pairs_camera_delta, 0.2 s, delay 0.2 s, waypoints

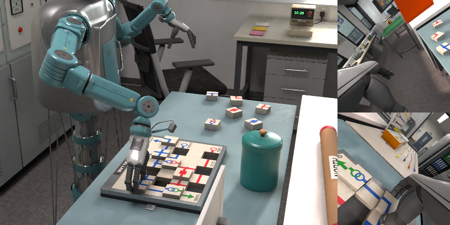R -89 207 1418, -2 92 39, -30 36 -88, 49, tips 15 12 124, 20 75 125, 4 76 125. L 60 -319 2319, -1 92 39, -99 4 -13, 96, tips 15 12 123, 21 -106 124, 4 -106 125. Base. Camera 789, 1 -92 -39

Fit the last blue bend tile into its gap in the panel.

R: position x=+0 y=-19 z=-6 rotation rx=+0.0 ry=-0.2 rz=-0.9 grip=+5 thumb thumb_x=+0 thumb_y=+0 thumb_z=+0 index index_x=+0 index_y=+4 index_z=+0 middle middle_x=+0 middle_y=+4 middle_z=+0 | L: position x=+0 y=+0 z=+0 | base forward=+0 left=+0 turn_left=+0.0
